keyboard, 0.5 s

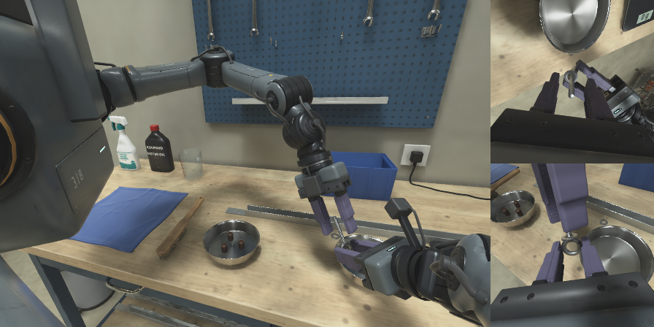R 189 344 354, -28 51 81, 92 -10 38, 31. L 173 305 382, 28 86 -43, 67 -49 -55, 41. Base. Camera 452, -2 38 92, 100 5 0

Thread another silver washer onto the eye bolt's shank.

R> x29 L> d1 r17 w72 i8 q3 j6
